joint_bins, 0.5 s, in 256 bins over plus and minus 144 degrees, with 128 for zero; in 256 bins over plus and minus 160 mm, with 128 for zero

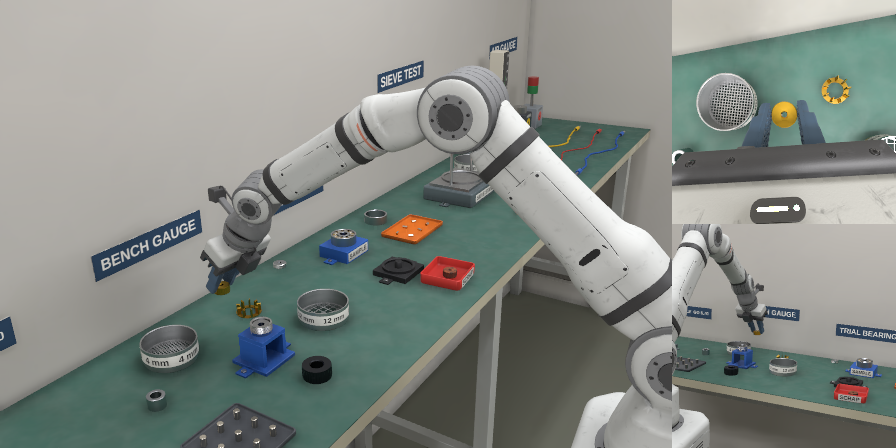R joints 0 41 82 -14 26 -158, 800 -24 122, 53 -10 -84, -19 -98 0, 29. Torso joints 428. Camera 70 818 675, 46 -80 -38, -87 -49 -3

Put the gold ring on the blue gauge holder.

126 120 146 119 119 138 46 128
